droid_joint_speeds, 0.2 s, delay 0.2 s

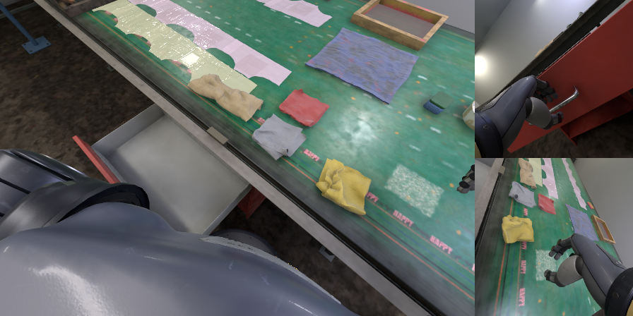R joints 118 103 -105 130 101 -67 -12, 369 -348 1002, 0 0 -100, 77 64 0, 31, tips 15 24 124, 24 69 126, 6 70 125, -10 40 66, -21 39 59. L joints -2 71 -119 75 79 102 -12, 91 461 667, 58 -20 -79, -74 28 -61, 32, tips 15 -24 124, 21 -70 125, 4 -70 125, -13 -71 122, -28 -73 109. Torso joints 654. Base. Head 22 62. Camera 110 24 1347, 43 18 -88, 38 -93 0

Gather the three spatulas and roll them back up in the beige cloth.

[0.00, 0.01, 0.00, 0.00, 0.00, 0.00, 0.00, 0.68, 0.000, 0.000, 0.000, 0.000, 0.000, 0.000, 0.000, 0.000, 0.000, 0.000, 0.000, 0.000, 0.000, 0.000, 0.000, 0.01, 0.72, -0.06, 0.80, -0.26, -0.33, -0.08, 0.67, 0.000, 0.000, 0.000, 0.000, 0.000, 0.000, 0.000, 0.000, 0.000, 0.000, 0.000, 0.000, 0.000, 0.000, 0.000, 0.000, 0.000, 0.000, 0.00, 0.00, 0.00]
